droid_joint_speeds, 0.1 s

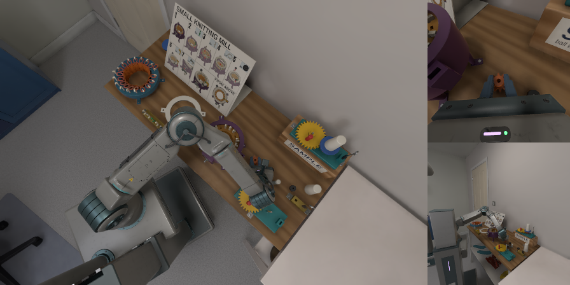R joints 76 67 -60 103 -77 -90 -140, -43 -550 28, 57 -41 -72, -59 -81 0, 22. Torso joints 482. Base. Camera -108 -324 937, 24 -12 -96, -51 -86 -2

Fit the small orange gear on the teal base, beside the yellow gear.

[-0.01, -0.13, -0.09, 0.13, -0.03, 0.01, 0.08, 1.00, 0.000, 0.000, 0.000, 0.00]
